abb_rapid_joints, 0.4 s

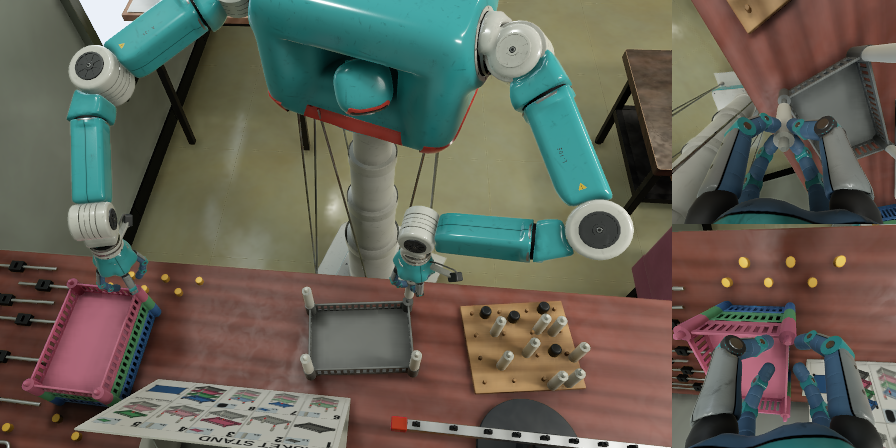R joints 61 50 -76 69 77 -66 -30, 555 -346 176, 11 -4 -99, 45 89 2, 35, tips 0 -24 123, 24 0 123, 0 24 123, -24 0 123. L joints 47 53 -81 122 -125 77 122, 299 216 147, 0 0 -100, 77 64 0, 14, tips 0 13 121, 13 0 121, 0 -14 121, -14 0 121. Torso joints 604. Base. Camera 788 326 1168, -46 -27 -85, -42 91 -6
T_ROB_R: MoveAbsJ [61.1,49.6,-75.9,68.9,77.1,-65.6,-29.5], vmax, fine, tool0;
T_ROB_R: g_MoveTo 35.1;
T_ROB_R: Set_thumb [0.0,-24.3,123.3];
T_ROB_R: Set_index [24.3,0.0,122.9];
T_ROB_R: Set_middle [0.0,24.2,123.1];
T_ROB_R: Set_ring [-24.3,0.0,122.9];
T_ROB_L: MoveAbsJ [47.4,53.1,-80.7,122.4,-125.4,76.7,122.0], vmax, fine, tool0;
T_ROB_L: g_MoveTo 13.8;
T_ROB_L: Set_thumb [0.0,13.2,121.3];
T_ROB_L: Set_index [13.4,0.0,121.5];
T_ROB_L: Set_middle [0.0,-14.0,121.2];
T_ROB_L: Set_ring [-13.8,0.0,121.1];
Set_torso [603.9];
Set_base [0.0,0.0,0.0];

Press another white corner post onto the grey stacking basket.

T_ROB_R: g_MoveTo 34.8;
T_ROB_R: Set_thumb [0.0,-24.4,123.3];
T_ROB_R: Set_index [24.7,0.0,123.4];
T_ROB_R: Set_middle [0.0,24.3,123.3];
T_ROB_R: Set_ring [-24.7,0.0,123.4];
T_ROB_L: MoveAbsJ [46.4,52.3,-81.2,120.6,-126.6,75.6,121.3], vmax, fine, tool0;
T_ROB_L: g_MoveTo 0.0;
T_ROB_L: Set_thumb [0.0,-16.6,96.0];
T_ROB_L: Set_index [-26.5,0.0,80.2];
T_ROB_L: Set_middle [0.0,25.0,80.9];
T_ROB_L: Set_ring [25.6,0.0,80.9];
